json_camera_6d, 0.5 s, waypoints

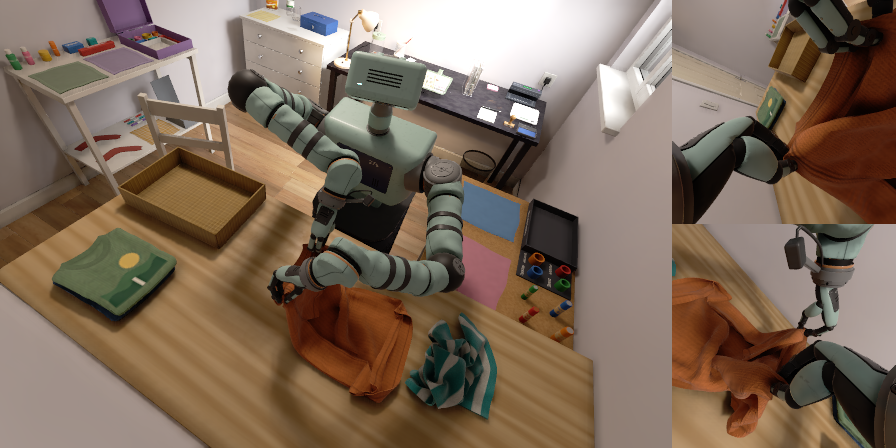R -39 57 790, -12 65 75, -49 62 -62, 0, tips 14 35 103, 16 49 105, 3 47 105. L -112 161 690, -26 80 55, 88 43 -21, 0, tips 13 -34 103, 16 -47 105, 3 -46 105. Base. Camera 794, 12 -65 -75
{"right": {"position": [-0.039, 0.057, 0.790], "rotation": [0.866, 0.438, -0.241, -0.485, 0.620, -0.616], "gripper": 0.000, "thumb": [0.014, 0.035, 0.103], "index": [0.016, 0.049, 0.105], "middle": [0.003, 0.047, 0.105]}, "left": {"position": [-0.112, 0.161, 0.690], "rotation": [0.400, -0.430, 0.809, 0.880, 0.426, -0.208], "gripper": 0.000, "thumb": [0.013, -0.034, 0.103], "index": [0.016, -0.047, 0.105], "middle": [0.003, -0.046, 0.105]}, "base": [0.000, 0.000, 0.000]}

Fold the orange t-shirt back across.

{"right": {"position": [0.013, 0.021, 0.757], "rotation": [0.866, 0.438, -0.241, -0.485, 0.621, -0.616], "gripper": 0.000, "thumb": [0.015, 0.050, 0.096], "index": [0.016, 0.035, 0.100], "middle": [0.003, 0.041, 0.102]}, "left": {"position": [-0.064, 0.126, 0.656], "rotation": [0.402, -0.432, 0.807, 0.880, 0.426, -0.211], "gripper": 0.000, "thumb": [0.015, -0.052, 0.095], "index": [0.017, -0.034, 0.100], "middle": [0.004, -0.041, 0.102]}, "base": [0.000, 0.000, 0.000]}
